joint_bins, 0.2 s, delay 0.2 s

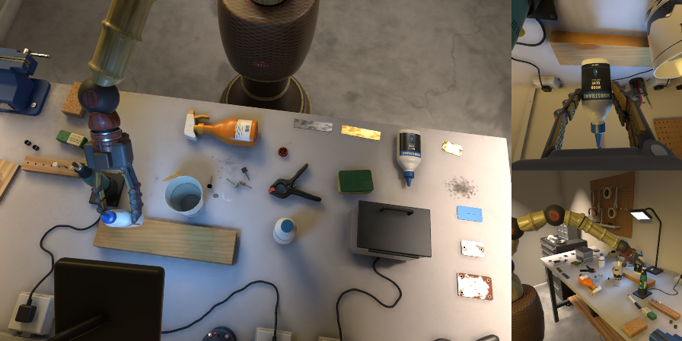R joints 26 25 40 59 68 29 -89, 861 -260 160, 76 13 -64, -15 99 2, 63. Torso joints 249. Camera 1000 92 988, -33 -5 -94, -14 99 0

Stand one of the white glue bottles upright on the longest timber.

128 131 141 114 150 131 106 110 128
